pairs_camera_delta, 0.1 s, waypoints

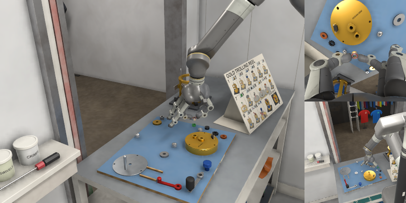R 179 70 1281, 1 85 53, -98 10 -15, 15, tips 0 -21 158, 30 107 171, 0 17 160, -30 99 175. Base. Camera 1522, -4 -91 -41

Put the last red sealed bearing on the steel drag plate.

position x=+28 y=-118 z=+111 rotation rx=+0.1 ry=+1.8 rz=+0.7 grip=-14 thumb thumb_x=+0 thumb_y=+4 thumb_z=-2 index index_x=+0 index_y=+1 index_z=-1 middle middle_x=+0 middle_y=-7 middle_z=-3 ring ring_x=+0 ring_y=+0 ring_z=+0 | base forward=+0 left=+0 turn_left=+0.0
